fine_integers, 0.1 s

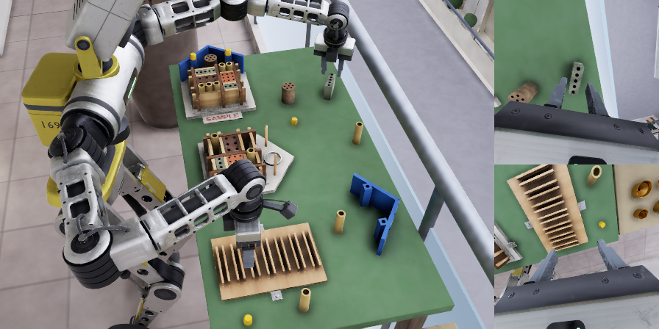R 413 -330 171, 0 0 -100, 20 -98 0, 76. L 608 376 90, 3 12 -99, 98 -21 0, 37. Base. Camera 487 -951 1112, -7 67 -74, 100 9 -2
41308,-33008,17149,31251,3178,-35,7602,60814,37561,9007,-23825,-19252,-1478,3654,0,0,0

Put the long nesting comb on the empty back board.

41314,-33003,17146,31250,3177,-41,7602,60748,37464,7051,-23816,-19252,-1463,3654,-2,0,-2
